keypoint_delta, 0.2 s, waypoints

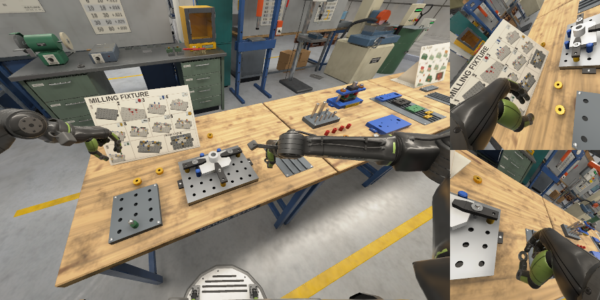R 177 491 409, 0 100 1, 10 -1 100, 10, tips 17 28 107, 18 62 109, 6 44 66, -10 42 59, -22 41 53. L -410 410 377, 0 100 -1, -40 -1 -92, 29, tips 15 -25 124, 23 -69 125, 6 -69 126, -10 -40 66, -21 -39 60. Base. Head -1 46. Camera 572, 0 72 69, 100 0 0

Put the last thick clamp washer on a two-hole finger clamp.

R449491489498500510502500490t500503498i501494498m500501499r500500499l500500500 L500500500t500500500i500499500m500500500r500500500l500500500 B500500500
